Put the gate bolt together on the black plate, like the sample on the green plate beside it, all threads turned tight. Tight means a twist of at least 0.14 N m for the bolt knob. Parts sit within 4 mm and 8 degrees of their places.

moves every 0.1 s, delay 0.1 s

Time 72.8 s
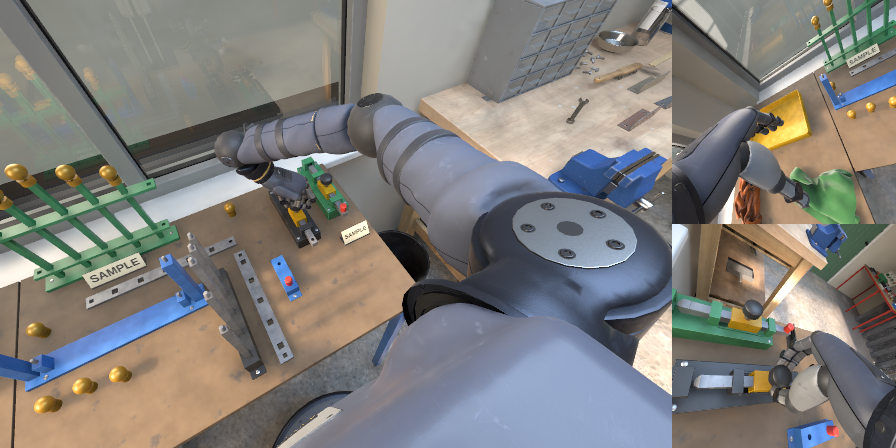C554 R472655374499600500600501493025t515527624i524568625m506567624r490542556l478542551e514577348 L353594211500600500567500426096t515512623i521394624m504394625r487393622l472396602e405596144 E458554

R501500501500552500500
R501500501500551499500
R501500501500551500500
R501500500501551500500
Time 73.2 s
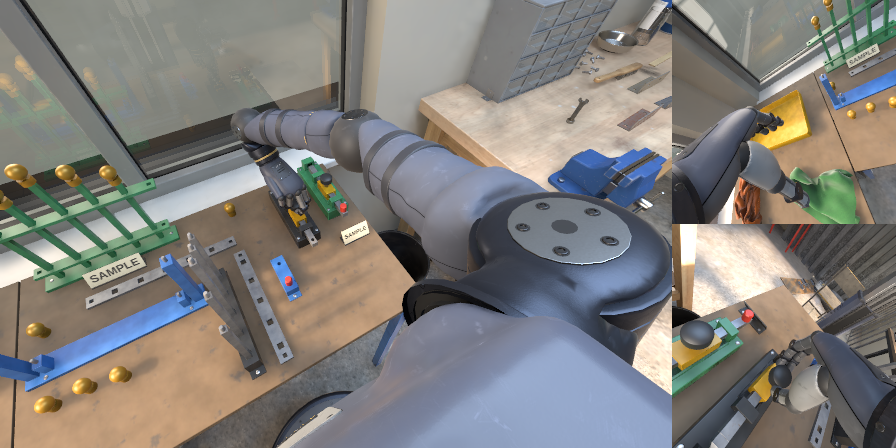C554 R471656374500600499565500424025t515527624i524568625m506567624r490542556l478542551e507581344 L353594211500600500567500426096t515512623i521394624m504394625r487393622l472396602e405596144 E458554

R502501500501552500500
R501501500500552500500
R501500501500551501500
R501500501500551501500
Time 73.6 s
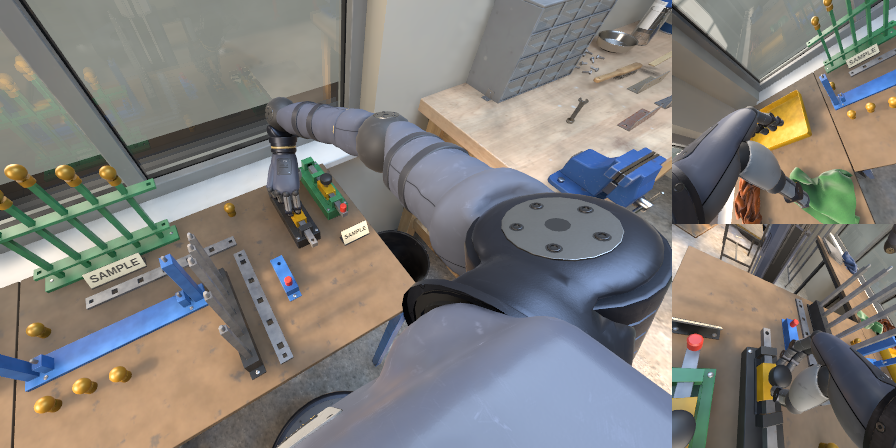C554 R471656374500600500492500400025t515527624i524568625m506567624r490542556l478542551e518583347 L353594211500600500567500426096t515512623i521394624m504394625r487393622l472396602e405596144 E458554

R501500500500552500500
R500500500501552500500
R500500500501552501500e559495496
R500500500501549501500
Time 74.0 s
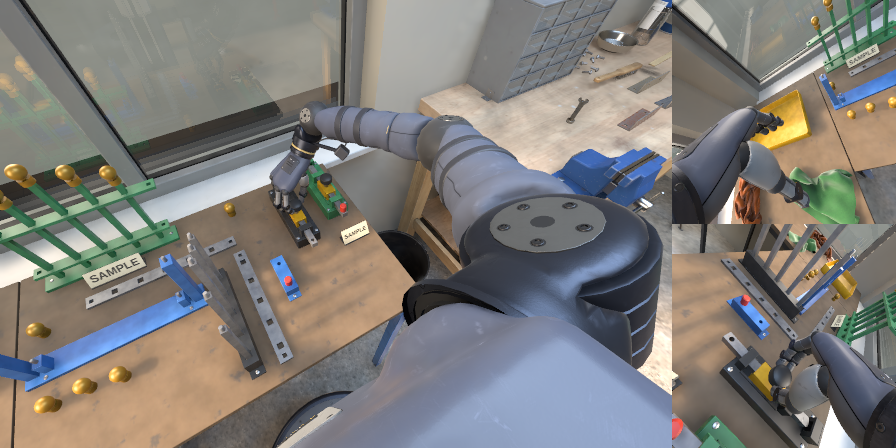C554 R471656375501600500424501435025t515527624i524568625m506567624r490542556l478542551e543585347 L353594211500600500567500426096t515512623i521394624m504394625r487393622l472396602e405596144 E458554

R500500499500544501500
R500500500501539501500
R500500499501533500500
R500500499500527500500
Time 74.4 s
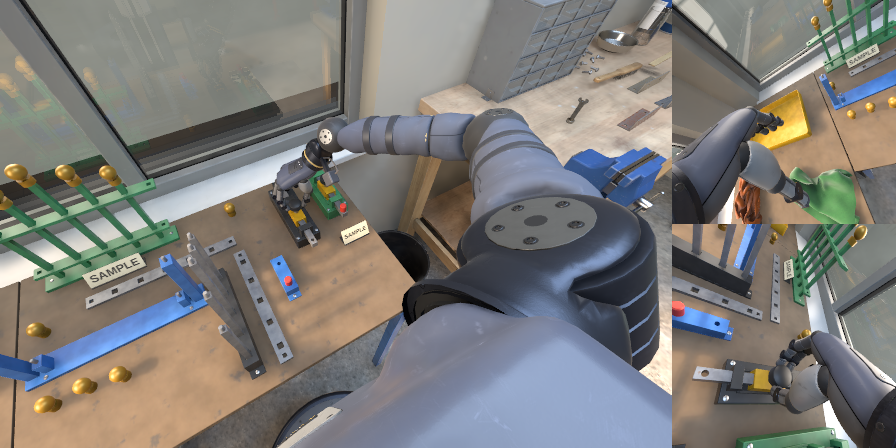C554 R472656375500600500400500494025t515527624i524568625m506567624r490542556l478542551e560581345 L353594211500600500567500426096t515512623i521394624m504394625r487393622l472396602e405596144 E458554

R499500500499516501500
hold
hold
hold
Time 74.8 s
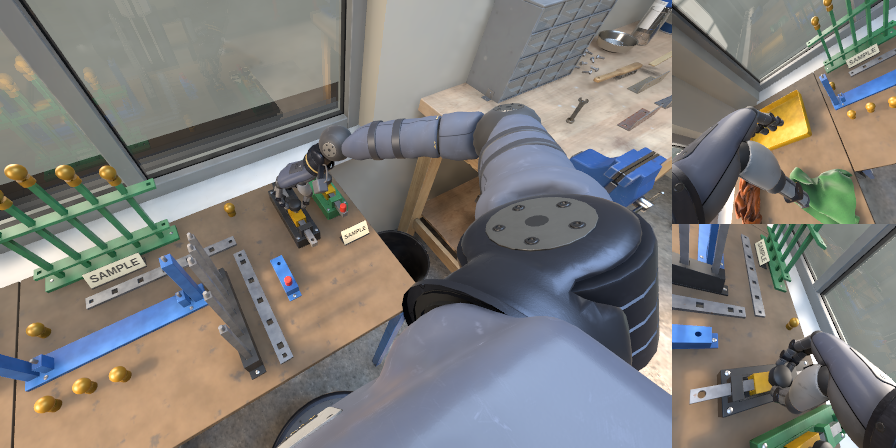C554 R471656375500600500401500513025t515527624i524568625m506567624r490542556l478542551e564579345 L353594211500600500567500426096t515512623i521394624m504394625r487393622l472396602e405596144 E458554

hold
Rt502516496i499492498m500494498
Rt501505499i500497500m500498500
R500500499500499500500t500499500i500501500m500501500
R500500499500497500500t500498500i500502500m500502500
R500501500500489500500t500497500i500504500m500503500
R500501500500480499500t500497500i500504500m500504500
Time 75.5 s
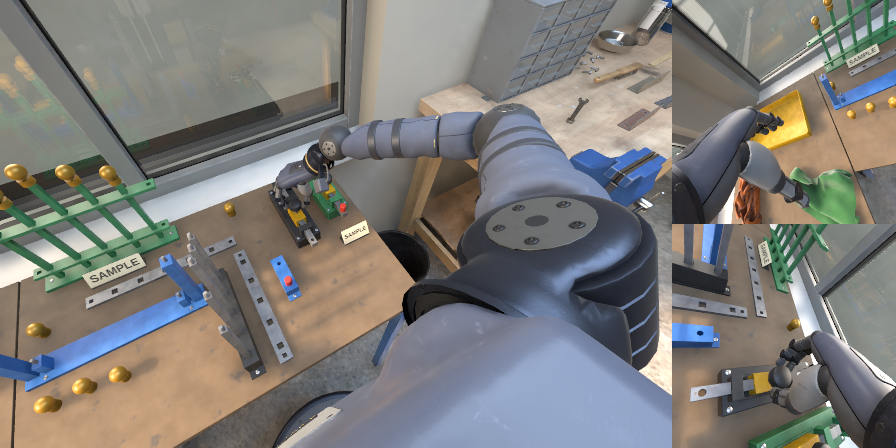C554 R472656375500600500400500509030t514524624i524570625m506569625r490542556l478542551e564579345 L353594211500600500567500426096t515512623i521394624m504394625r487393622l472396602e405596144 E458554

R500500500500469499500t500495500i500504500m500504500r500500503l501498503
R500499501500462500500m500504500r500499504l501497504
R500499500500457501500t501497500r500498507l500499504
R500500500500452501500r500500504l500499502
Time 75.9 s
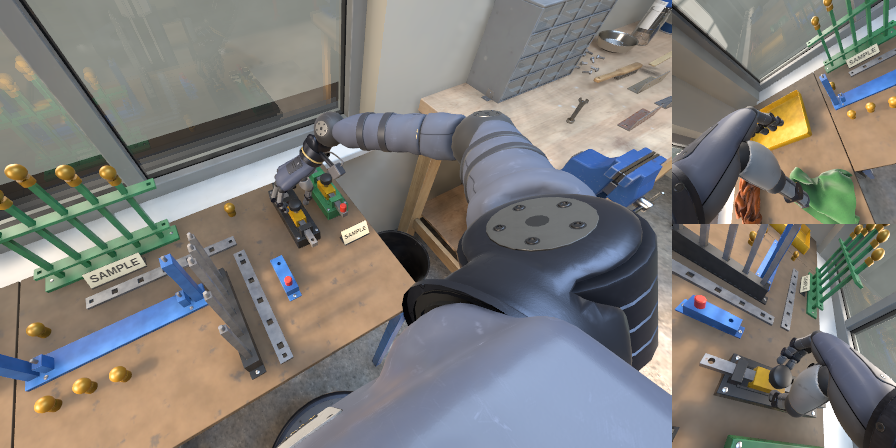C554 R472656375500600500408500461039t514520624i524574625m506574625r490542559l478540554e557582346 L353594211500600500567500426096t515512623i521394624m504394625r487393622l472396602e405596144 E458554

R499500500500448500500r500500504l500500502
R499500500501447500500r500500502
R500500500501448499500r500500502l501500502
R501500500501448499500r500500502
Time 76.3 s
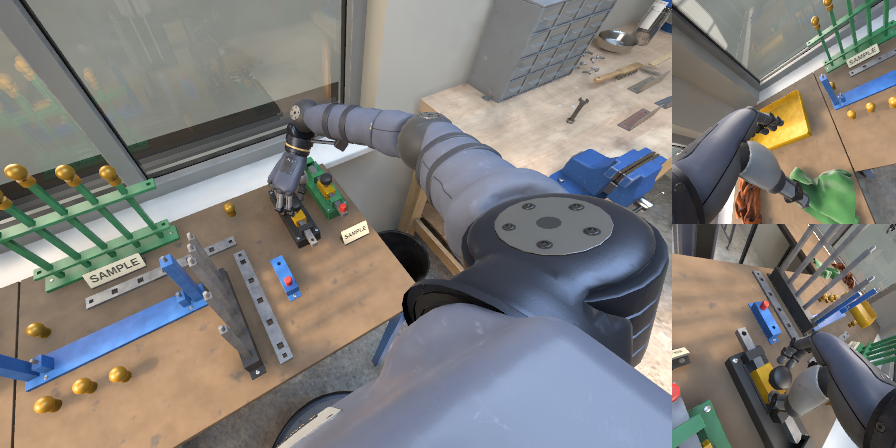C554 R471656374499600500461499408040t515519624i524574625m506575625r490541564l478540556e535585348 L353594211500600500567500426096t515512623i521394624m504394625r487393622l472396602e405596143 E458554

R501500501501448499500l500500502
R501500501501448499500r500499501l500500502
R500500501501447499500
R501500501502447499500
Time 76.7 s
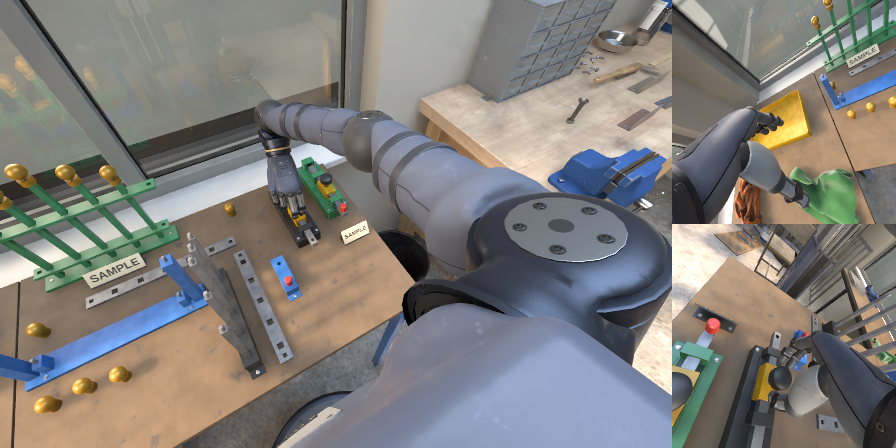C554 R471656374499600499538500407041t515519624i524574625m506575625r490541566l478540559e512582345 L353594211500600500567500426096t515512623i521394624m504394625r487393622l472396602e405596144 E458554

R501499501502448499500l501499501
R501500501501448499500
R501500501501448500500
R501501501500448500500
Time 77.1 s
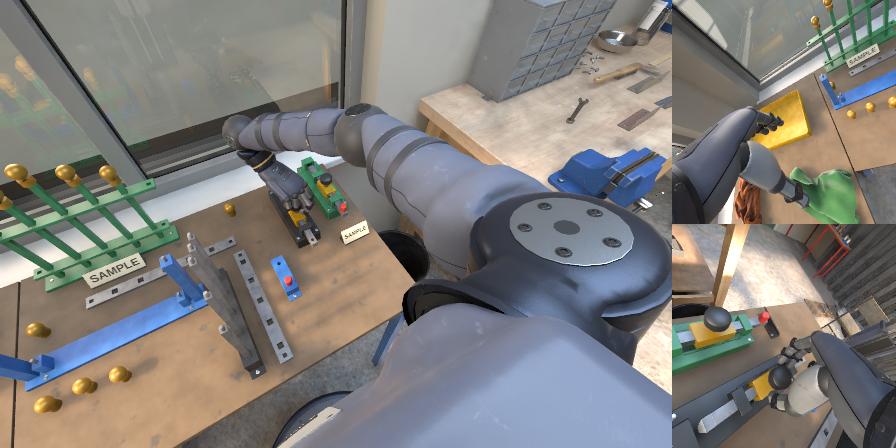C554 R471656375499600500593500463041t515519624i524574625m506575625r490540566l479539560e509579345 L353594211500600500567500426096t515512623i521394624m504394625r487393622l472396602e405596144 E458554

R500500500500449500500
R500500500500449500500
R500500500500449500500
R500500500500449500500
